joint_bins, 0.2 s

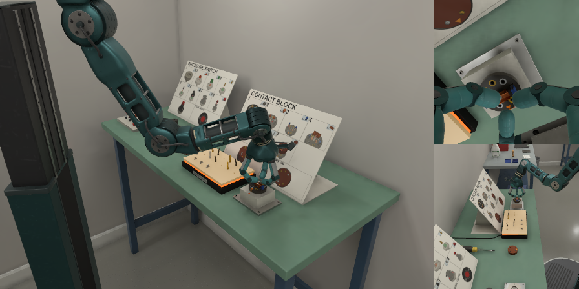R joints 10 21 87 38 -93 116, 524 -8 80, 0 0 -100, -48 -88 0, 17, tips 0 -17 137, 14 8 136, -15 8 136. Torso joints 811. Base. Camera 289 -900 650, 10 90 -43, 99 -11 -1

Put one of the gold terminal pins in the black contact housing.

117 120 140 126 128 135 22 128 128 128 127 128 128 128 128 128 128 128 128 128
